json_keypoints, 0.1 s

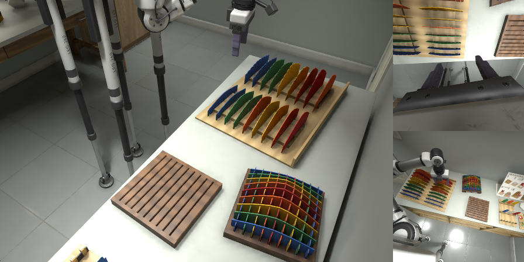R 631 -73 1165, 0 0 -100, 16 -99 0, 77. Base. Camera 965 -888 1631, -37 62 -69, 85 52 1
{"arm": {"points": [630.5, -72.9, 1284.9, 622.9, -25.1, 1164.9, 638.7, -120.9, 1165.0]}, "base": [0.0, 0.0, 0.000]}

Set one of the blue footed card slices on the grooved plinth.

{"arm": {"points": [622.4, -23.0, 1260.7, 612.2, 7.3, 1140.7, 633.4, -53.4, 1140.8]}}
